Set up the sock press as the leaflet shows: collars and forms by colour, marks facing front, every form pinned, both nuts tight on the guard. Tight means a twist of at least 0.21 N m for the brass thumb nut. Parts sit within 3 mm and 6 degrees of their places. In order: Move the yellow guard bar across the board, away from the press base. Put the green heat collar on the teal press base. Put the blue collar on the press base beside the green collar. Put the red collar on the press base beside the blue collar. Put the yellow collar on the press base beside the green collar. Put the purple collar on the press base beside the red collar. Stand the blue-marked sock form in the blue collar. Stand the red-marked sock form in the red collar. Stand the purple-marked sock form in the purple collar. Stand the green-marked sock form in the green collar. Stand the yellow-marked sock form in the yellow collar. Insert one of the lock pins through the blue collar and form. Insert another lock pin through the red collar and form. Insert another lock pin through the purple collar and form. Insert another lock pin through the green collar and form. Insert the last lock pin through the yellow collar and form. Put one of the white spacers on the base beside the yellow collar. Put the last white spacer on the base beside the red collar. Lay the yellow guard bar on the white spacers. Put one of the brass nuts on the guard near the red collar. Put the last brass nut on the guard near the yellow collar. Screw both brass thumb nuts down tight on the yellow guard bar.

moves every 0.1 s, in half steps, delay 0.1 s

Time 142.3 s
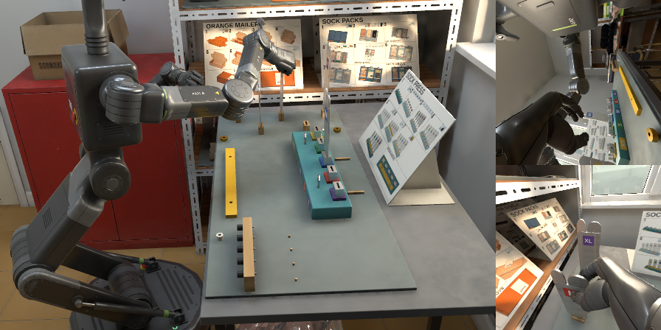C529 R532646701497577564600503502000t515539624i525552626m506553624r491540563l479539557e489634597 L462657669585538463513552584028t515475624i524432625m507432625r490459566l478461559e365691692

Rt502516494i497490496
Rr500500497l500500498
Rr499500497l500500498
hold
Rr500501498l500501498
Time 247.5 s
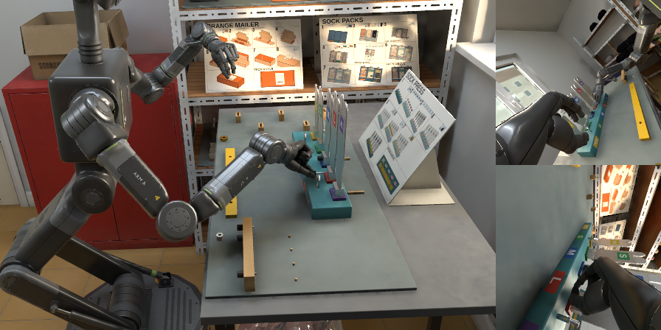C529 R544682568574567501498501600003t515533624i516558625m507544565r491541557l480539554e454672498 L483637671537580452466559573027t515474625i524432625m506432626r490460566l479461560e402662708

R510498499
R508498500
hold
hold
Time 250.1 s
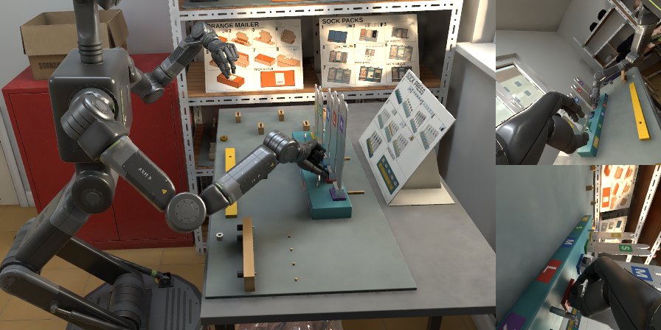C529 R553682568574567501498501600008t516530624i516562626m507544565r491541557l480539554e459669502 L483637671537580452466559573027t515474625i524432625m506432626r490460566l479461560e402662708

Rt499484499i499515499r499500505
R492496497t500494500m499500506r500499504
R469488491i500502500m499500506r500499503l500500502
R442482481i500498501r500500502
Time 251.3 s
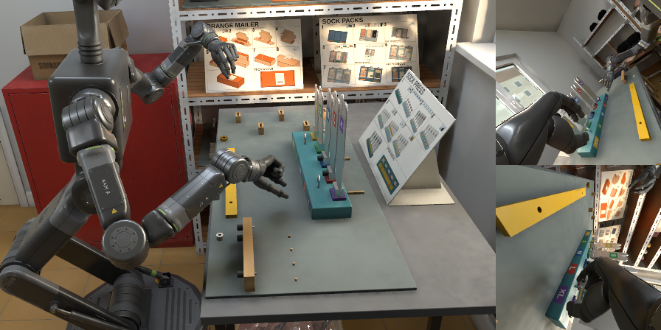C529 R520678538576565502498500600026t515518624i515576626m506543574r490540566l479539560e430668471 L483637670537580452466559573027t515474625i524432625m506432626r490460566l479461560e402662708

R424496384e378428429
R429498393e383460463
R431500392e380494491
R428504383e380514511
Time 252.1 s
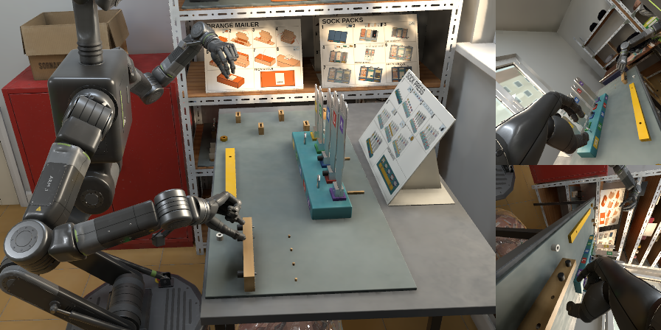C529 R491679494576565503496499600026t515518624i515576626m506543574r490540566l479539560e385659461 L482637670537580452466559573027t515474625i524432625m506432626r490460566l479461560e402662708

R442530375499502504500
R458536379499502504500e474500511
R489538411e500496497
R522536451e523496489
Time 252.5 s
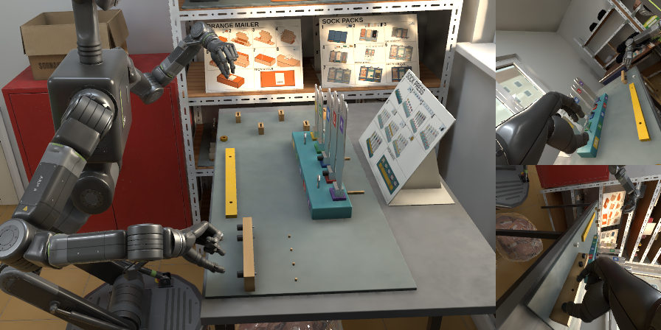C529 R480684472575566502497500600026t515518624i515576626m506543574r490540566l479539560e376661465 L482637670537580453466559573027t515474625i524432625m506432626r490460566l479461560e402662708

R533526485
R524514499
hold
hold
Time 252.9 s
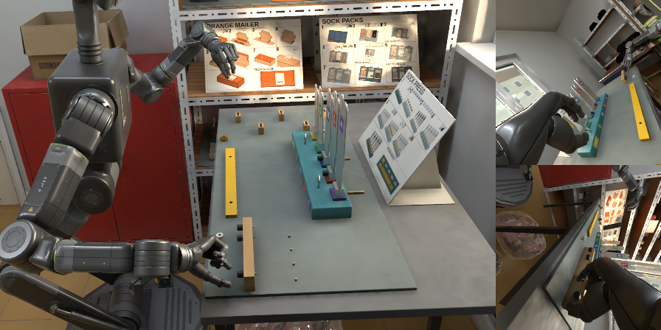C529 R485689468574567502498500600026t515518624i515576626m506543574r490540566l479539560e380661464 L483637670537580453466559573027t515474625i524432625m506432626r490460566l479461560e402662708

hold
hold
R503500500
R506500503
hold
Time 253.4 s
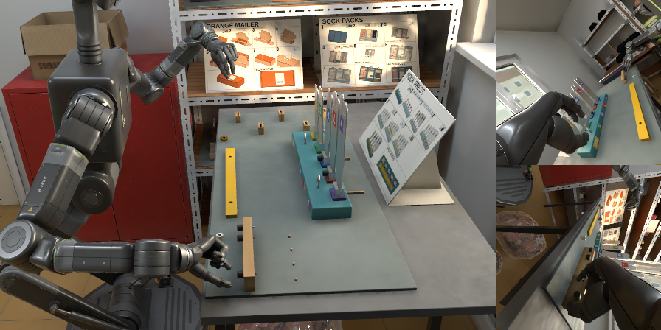C529 R484689468574567502498500600026t515518624i515576626m506543574r490540566l479539560e380661464 L482637670537580453466559573027t515474625i524432625m506432626r490460566l479461560e402662708

hold
hold
R510498502t500503500i500496500
R520498503t500509500i500490500
R527498505t500512500i501487500
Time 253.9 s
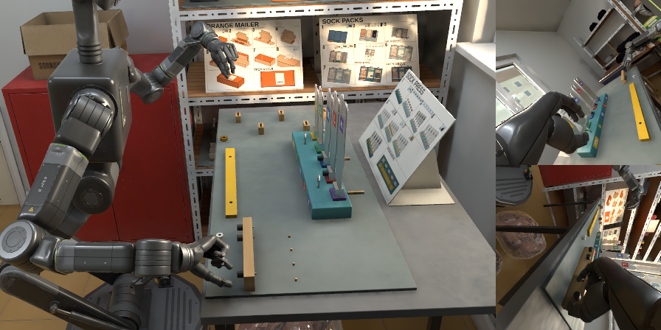C529 R485689469574567502498500600026t515519624i515575626m506543574r490540566l479539560e380661464 L482637670537580453466559573027t515474625i524432625m506432626r490460566l479461560e402662708

R528498503t500511500i501486500
R523500503t500511500i500493500
R518498502t500503500i500494500
R510500502t500501500i500498500
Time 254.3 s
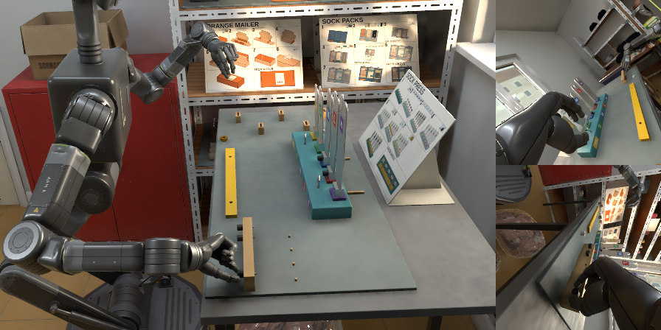C529 R490689469574567502498500600005t515532625i516560626m506544574r490540566l479539560e384661462 L482637670537580453466559573027t515474625i524432625m506432626r490460566l479461560e402662708

Rt500502499i501493498
Rt500508497i502490496m500500497r500501498l500500498
Rr500500497l501500497
Rt500506498i501494498m500500497r500500497
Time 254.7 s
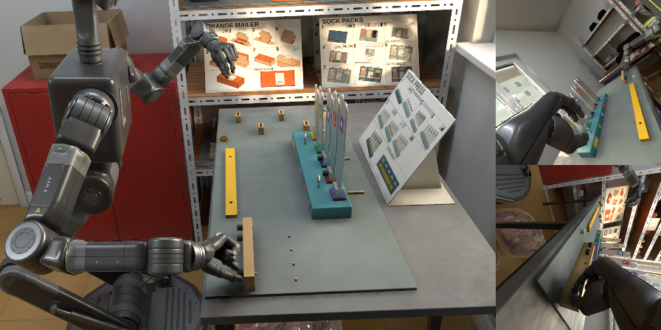C529 R491689469574567502498500600004t516532624i516558626m506544573r490540565l479539559e385661462 L482637670537580453466559573027t515474625i524432625m506432626r490460566l479461560e402662708

Rm500500497r500500497l501500498
Rm500500497r500500497l500500498
Rm500500497r500500497l500500498
hold
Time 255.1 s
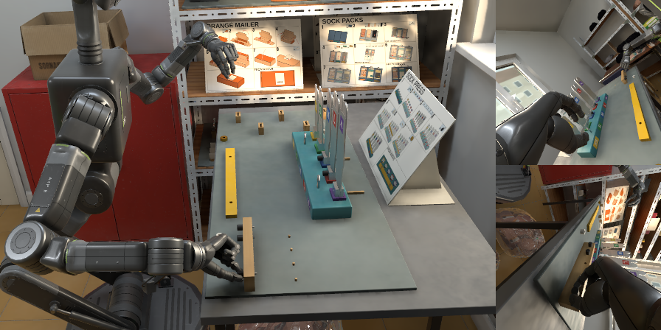C529 R491689469574567502498500600004t516532624i516558625m506544569r490540562l479539556e385661462 L482637670537580453466559573027t515474625i524432625m506432626r490460566l479461560e402662708

Rt500507498m500500497r500501498l500501498
hold
Rl501499500
Rl501499500
Rl501499500
Rl501499500
hold
Rl501499501
hold
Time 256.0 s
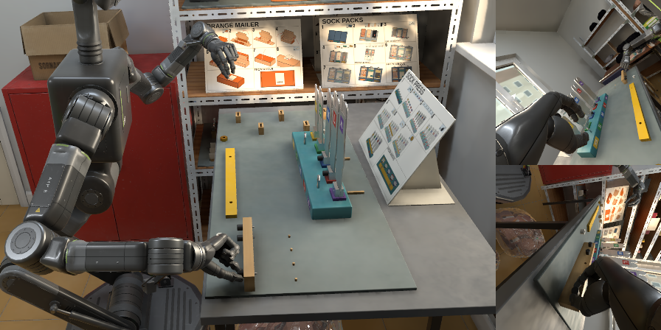C529 R491689469574567502498500600004t515532624i516558625m506544566r491541559l480538554e385661462 L482637670537580453466559573027t515474625i524432625m506432626r490460566l479461560e402662708

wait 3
R477498500 L504526499506492503500
R455498499 L507558499514480506500
R438500499e442504520 L507590496521470507500
R439496503 L507600496525466509500
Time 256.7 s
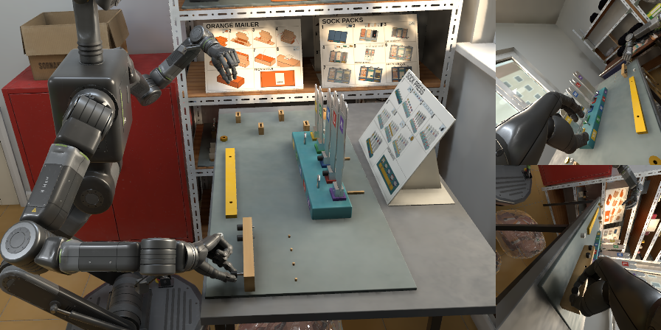C529 R486689469574567501498500600004t515532624i516558625m506544566r491541559l480538554e382661463 L483644670538583460459554574027t515474625i524432625m506432626r490460566l479461560e399663707

R457484528499498499500 L507592496524470507500
R484468558499494499500 L509572497520476506500
R519456588497492497500 L507540499511486503500
R547454605497492497500e533486476 L506518500
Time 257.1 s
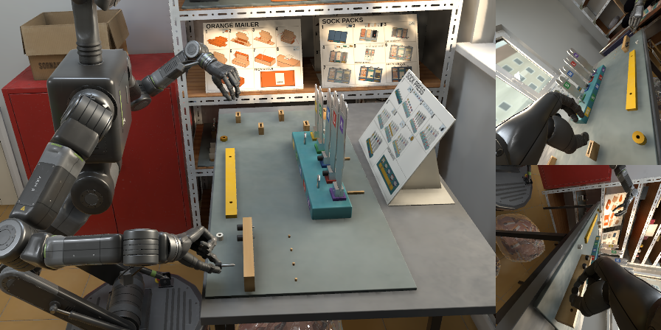C529 R479685476575566502496501600004t515532624i516558625m506544566r491541559l480538554e373662467 L484660670540589479444542572027t515474625i524432625m506432626r490460566l479461560e390668704

R571460613e560478464
R585470610500496500500
R596478605503498500500
R598486600
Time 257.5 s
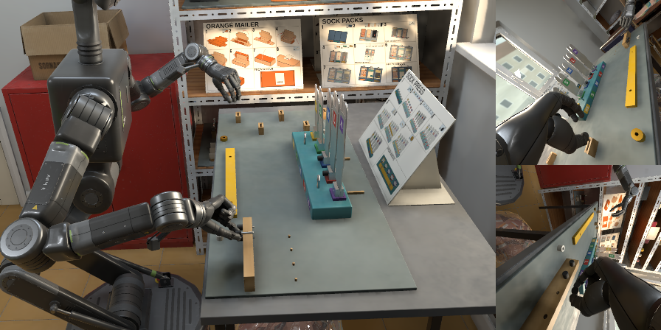C529 R492678496575566504493502600004t515532624i516558625m506544566r491541559l480538554e384658461 L485661670540590481443541571027t515474625i524432625m506432626r490460566l479461560e389668704

R591492593504500501500
R578494580504500501500
R572496575
R571498573504502499500e593532527
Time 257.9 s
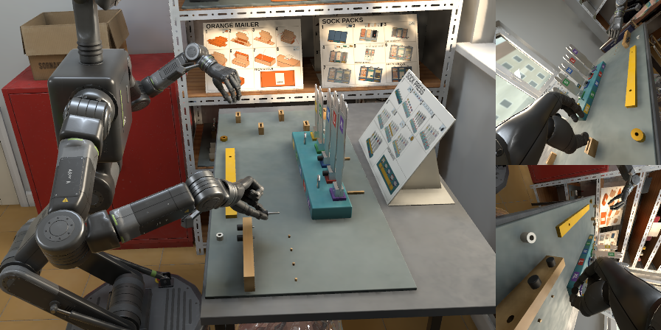C529 R507677512575566505493500600004t515532624i516558625m506544566r491541559l480538554e405650454 L485661670540590481443541571027t515474625i524432625m506432626r490460566l479461560e389668704

R574500579e594564551
R581504589504502501500
R591506596501502501500
R595514598499504501500
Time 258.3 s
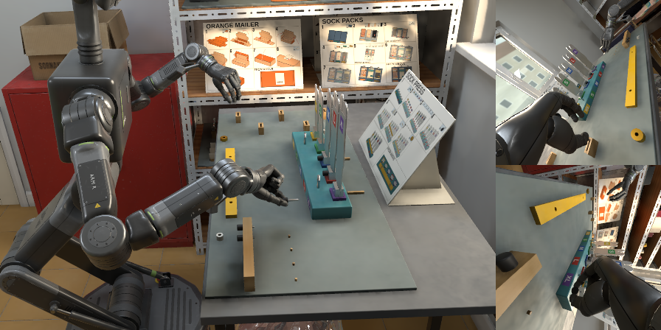C529 R522677528574567506494498600004t515532624i516558625m506544566r491541559l480538554e423658461 L485661670540590481443541571027t515474625i524432625m506432626r490460566l479461560e389668704

R598518592497504500500
R587520569497504500500
R573516541497502500500
R549510516
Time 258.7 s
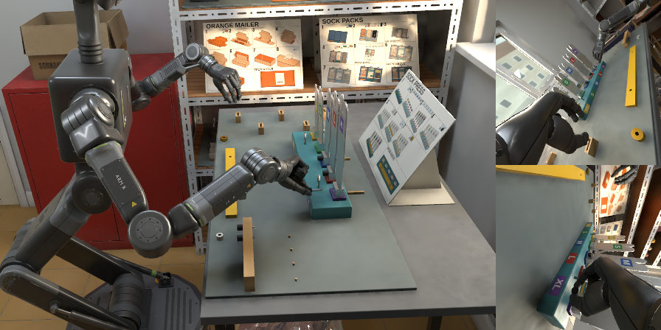C529 R538680542574567503496499600004t515532624i516558625m506544566r491541559l480538554e443666478 L485661670540590481443541571027t515474625i524432625m506432626r490460566l479461560e389668704

R525504503
hold
hold
hold
hold
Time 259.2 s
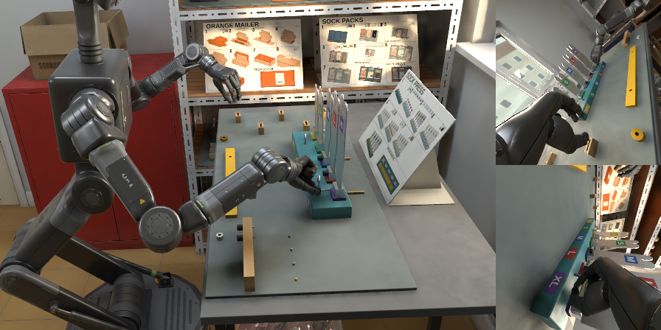C529 R544682545574567502497500600004t515532624i516558625m506544566r491541559l480538554e448667482 L485661670540590481443541571027t515474625i524432625m506432626r490460566l479461560e389668704

hold
R497498497 L500500500
hold
hold
L500498500
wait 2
R501498499
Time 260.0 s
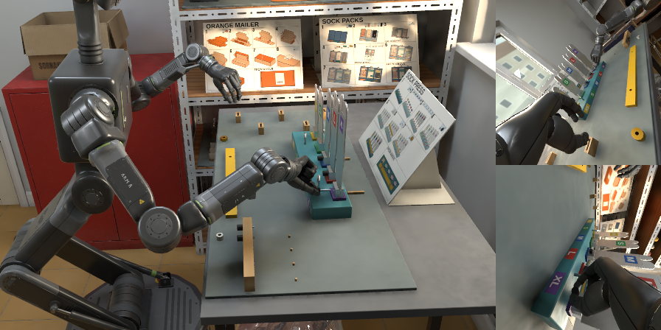C529 R544682544574567502497500600004t515532624i516558625m506544566r491541559l480538554e447667482 L485661671540590481443541571027t515474625i524432625m506432626r490460566l479461560e389668704

R501498499500502497500
R504498499
R506498500
R511498500
R513498502
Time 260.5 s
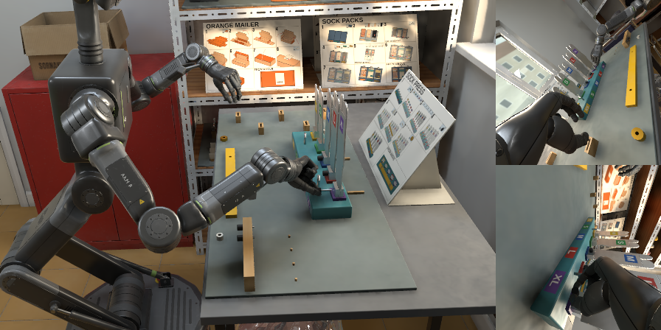C529 R545682544575566502498500600004t515532624i516558625m506544566r491541559l480538554e448667482 L485661671540590481443541571027t515474625i524432625m506432626r490460566l479461560e389668704

R511500500
hold
hold
hold
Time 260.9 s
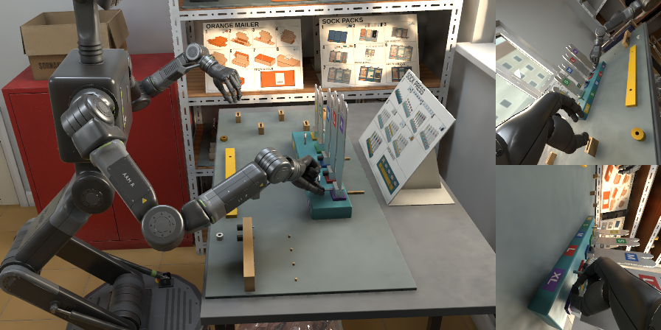C529 R547682544575566502497500600004t515532624i516558625m506544566r491541559l480538554e449667484 L485661671540590481443541571027t515474625i524432625m506432626r490460566l479461560e389668704

R503498497
R507498499
R516498499
R523498500
R525498500
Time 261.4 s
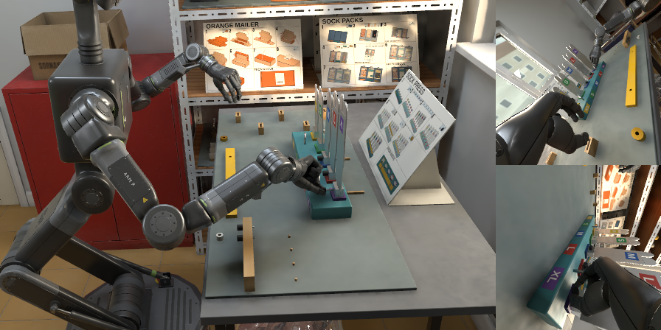C529 R548682544575566502497500600004t515532624i516558625m506544566r491541559l480538554e450666484 L485661671540590481443541571027t515474625i524432625m506432626r490460566l479461560e389668704

R527498502
R520498500
R513498499
hold
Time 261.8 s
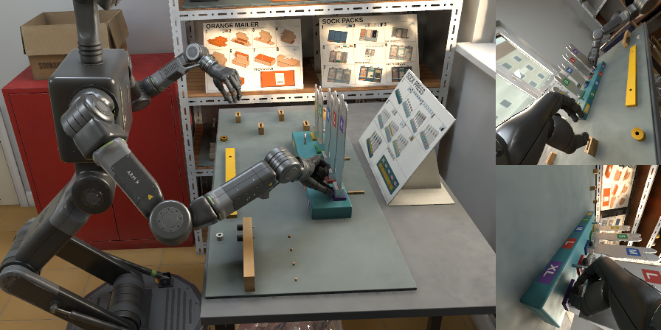C529 R553682545575566502497500600004t515532624i516558625m506544566r491541559l480538554e453665487 L485661671540590481443541571027t515474625i524432625m506432626r490460566l479461560e389668704

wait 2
Rt500505499i501495499l499500500
R501500499501500499500t500502500i500498500l499500500
Rt500499500i500501500l501500500
Rt500499500l501500500
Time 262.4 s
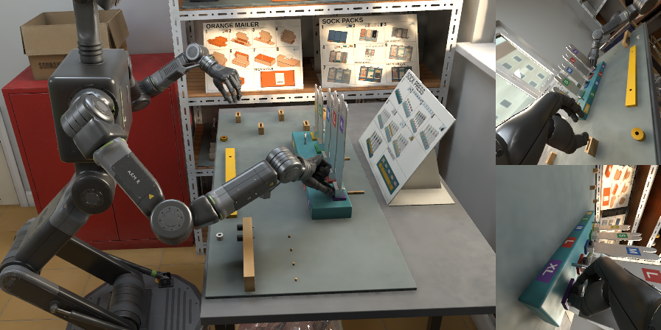C529 R554682545575566502497500600004t516532624i516559626m506544566r491541559l479538554e454665487 L485661671540590481443541571027t515474625i524432625m506432626r490460566l479461560e389668704

R501498499t500498500i500502500
Rt500497500i500503500
R499498499t499494500i499508500m500500501r500500501l500500501
Rt499487500i499516499m500499503r500499503l500500502
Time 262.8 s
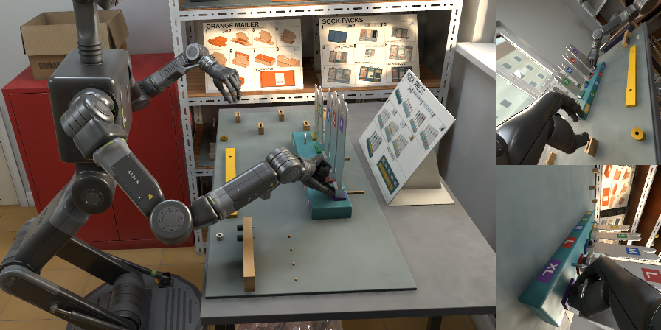C529 R554682545575566502497500600007t516530624i517560626m506544566r491541559l479538554e453666487 L485661671540590481443541571027t515474625i524432625m506432626r490460566l479461560e389668704

Rt498483500i498519499m500498504r500498503l500501504
R493498498t499491500i498516499m500498504r500498503
R469490500t500499500i499513499m500501505r500500502l500501503
R439482498i499510499m500501504r500500502
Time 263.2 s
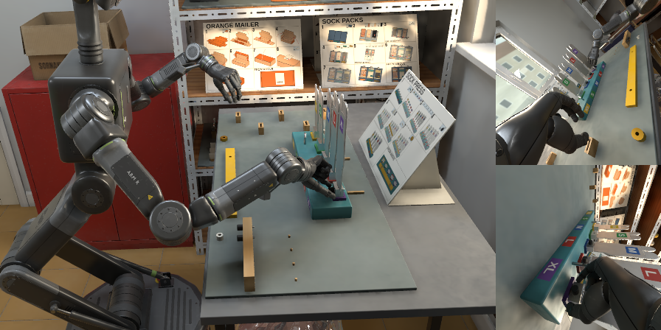C529 R554682543575566502498500600028t515515624i515575625m506542570r491539562l479539558e453665487 L485661670540590481443541571027t515474625i524432625m506432626r490460566l479461560e389668704

R406478477501500499500m500501503
R383480455i500504500r499500502
R371486433504500499500i501495501e384484404
R372492429506500500500i501492501r500501501
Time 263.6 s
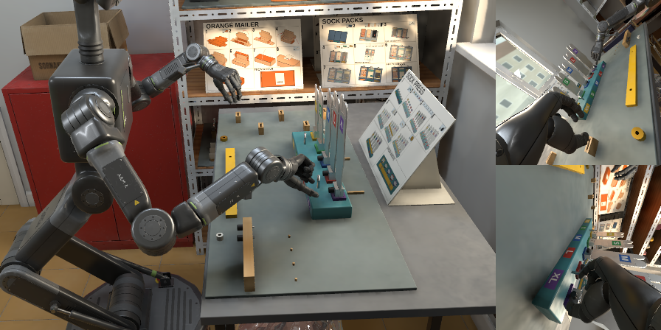C529 R539678540576565502498499600031t515518624i514584624m506543574r491539564l479539559e442665476 L485662671540590481443541571027t515474625i524432625m506432626r490460566l479461560e389668704

R384498432507500502500i500492501r500501501
R396498436507502502500i500496501
R406498441507502502500e395408426
R417498446508500503500e403428449
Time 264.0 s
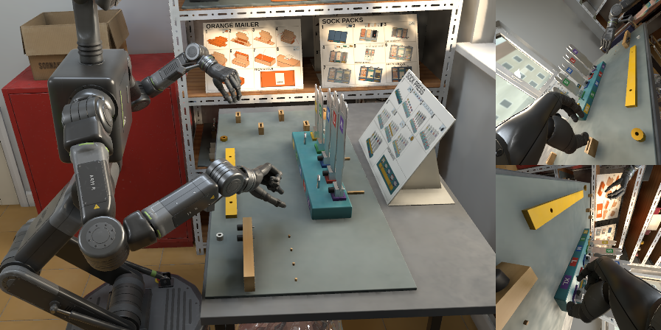C529 R517677527576565504498495600027t515518624i515576625m506543574r490540566l479539559e419657460 L485661670540590481443541571027t515474625i524432625m506432626r490460566l479461560e389668704

R427498451508500503500e403482483
R429502449510500504500e394536514
R415510438511500503500
R399518425517500503500
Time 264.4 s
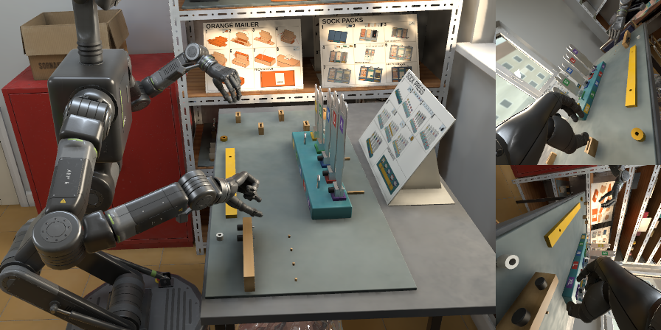C529 R502677518575565508498489599026t515518624i515576626m506543574r490540566l479539559e400652455 L485661671540590481443541571027t515474625i524432625m506432626r490460566l479461560e389668704

R394536422518500502500
R405552428517498503500
R453556451511498503500
R505548476
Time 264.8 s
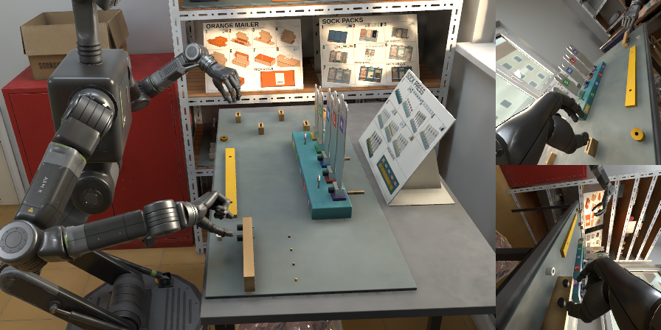C529 R483683505575565516498479598026t515518624i515576626m506543574r490540566l479539559e375663467 L484661670540590481443541571027t515474625i524432625m506432626r490460566l479461560e389668704

R528530492
R518514499
hold
hold
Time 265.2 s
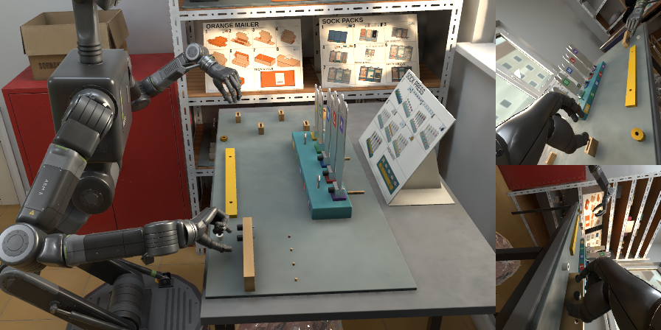C529 R484689502574565518498476597026t515518624i515576626m506543574r490540566l479539559e376666469 L485661670540590481443541571027t515474625i524432625m506432626r490460566l479461560e390668704

hold
R503500500
Rt500501500i500497500
R513498502t500507500i500492500
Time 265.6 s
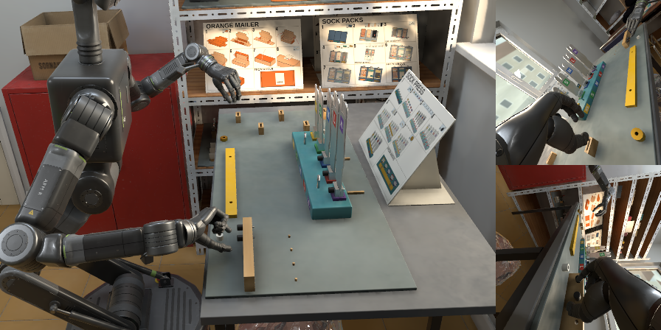C529 R484689502574565518498476597026t515518624i515576626m506543574r490540566l479539559e376666469 L485661671540590481443541571027t515474625i524432625m506432626r490460566l479461560e389668704

R520498503t500511500i500487500
R528498503t500511500i501487500e524498488
R528500503t500511500i501488500e524496488
R525498503t500509500e523498489
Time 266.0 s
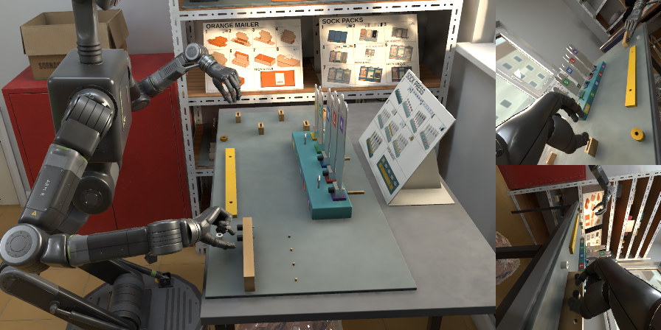C529 R486689502574565518498476597014t515526624i515566626m506543574r490540566l479539559e378666467 L485661671540590481443541571027t515474625i524432625m506432626r490460566l479461560e389668704

R518498502t500502499i500495498e514500495
R513498502t500504498i501492497m500500498r500501498l500500498e509502497
R508498500501500499500t501509496i502488495m500500497r500500497e504500499
Ri502490497m500500497r500500497l501500497
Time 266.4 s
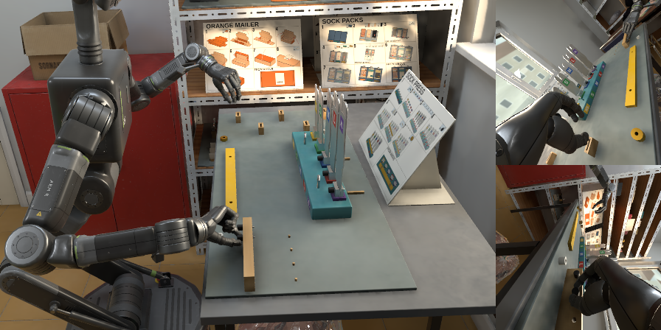C529 R490689503574565518498476597004t516531624i516558625m506543574r490540566l479539559e382665466 L485661670540590481443541571027t515474625i524432625m506432626r490460566l479461560e389668704

Rt500510497i502490497m500500497r500500497
Rm500500497r500500497l501501497
Rm500500497r500500497
Ri501489496m500500497r500500497l500500498
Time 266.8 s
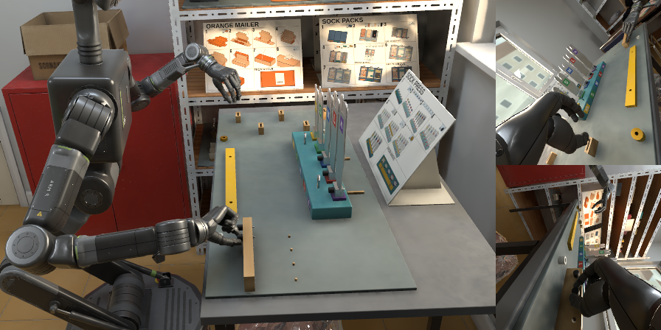C529 R490689503574564518498476597003t516533623i517558625m506543569r490540562l479539556e382665466 L485661671540590481443541571027t515474625i524432625m506432626r490460566l479461560e389668704

Rm500500497r500501497l500500498
hold
Rm500500497r500501498l500501498
hold
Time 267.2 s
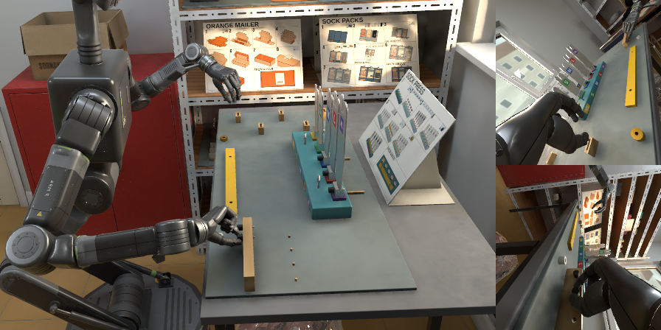C529 R490689503574564518498476597003t516532624i516558625m506544565r490541558l479540552e382665466 L485661671540590481443541571027t515474625i524432625m506432626r490460566l479461560e389668704

Rr499501499l501499501
Rl501499501
hold
Rr500500499l501499501
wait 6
R479500498 L503506523507502502500
R456500498 L505514548515504504500
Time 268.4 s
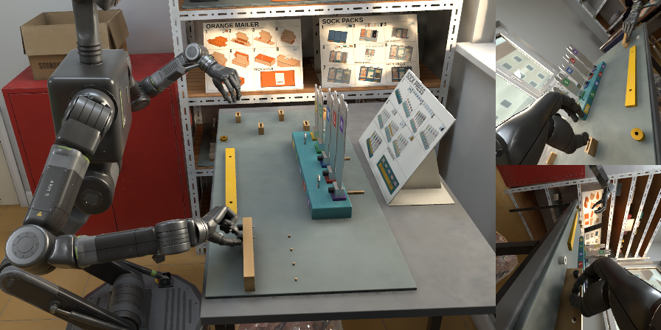C529 R490689503574564518498476597003t516532624i516558625m506544564r490542557l479539553e382665466 L485661671540590481443541571027t515474625i524432625m506432626r490460566l479461560e389668704

R436500498 L505524579525506509500
R436496503499500501500 L506528595532508510500
R444490532499496504500 L507532605534508512500
R462482565498492510500e480476491 L507530599532508510500
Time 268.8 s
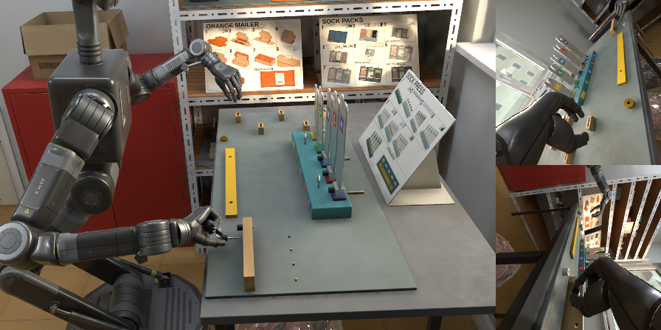C529 R479688503574565518498476597003t515532624i516557625m506544564r490542557l479539553e372665470 L485666686535594495445525579027t515474625i524432625m506432626r490460566l479461560e390663708

R494478600498490510500e525474468 L506526584528508509500
R527480619497492508500e569478453 L506518561521506507500
R552484628e610490452 L504510535
R565488627e632502464 L503504514504500501500
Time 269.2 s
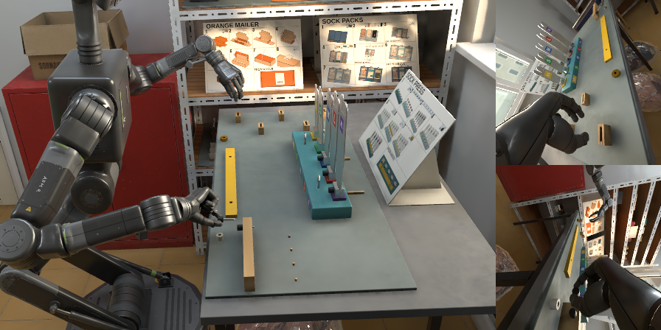C529 R478685522569569520494478597003t515532624i516558625m506544564r490542557l479539553e374661466 L486671701530595509447509585027t515474625i524432625m506432626r490460566l479461560e391656712

R572490623500500500500e643526489
R575492617e638558527 L501498499501500499500
R578494614499500499500e632586567
R582496619497502500500e630594597
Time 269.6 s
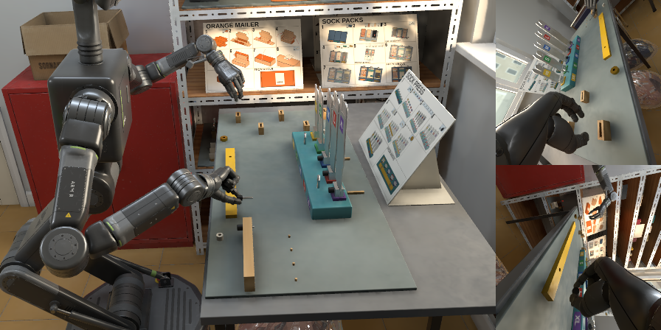C529 R491684544569570519494478597003t515532624i516557625m506544564r490542557l479539553e400665463 L486671702530595510447508585027t515474625i524432625m506432626r490460566l479461560e391655713

R583494623494502500500e633586616 L501498499
R583492626494500500500e628566626
R580494626492500500500
R580492626492500500500
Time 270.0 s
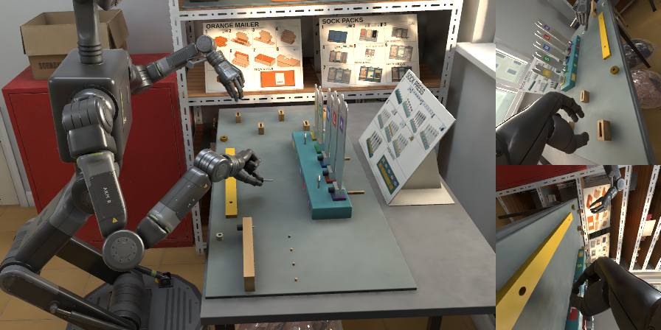C529 R507683567569570516495482598003t515532624i516558625m506544564r490542557l479539553e424681482 L486671702530595510447508585027t515474625i524432625m506432626r490460566l479461560e391655713

R577492626489500500500
R576492627487498498500
R573492627486500497500
R573490627486500494500e589462614
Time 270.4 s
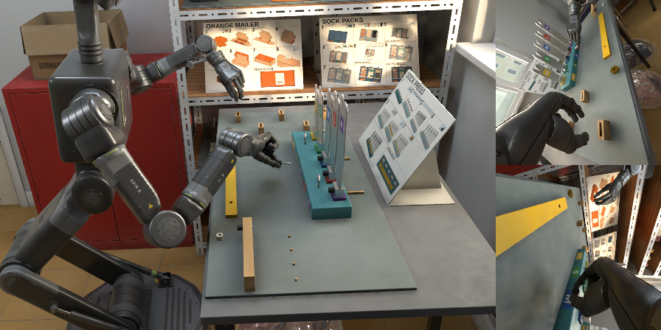C529 R521682590569571511495489599003t515532624i516558625m506544564r490542557l479539553e444683506 L486671702530595510447508585027t515474625i524432625m506432626r490460566l479461560e391655713

R573490621486502488500e591442590
R573492607487502487500e577438579
R568498573492502489500e554450564
R559502540496500493500
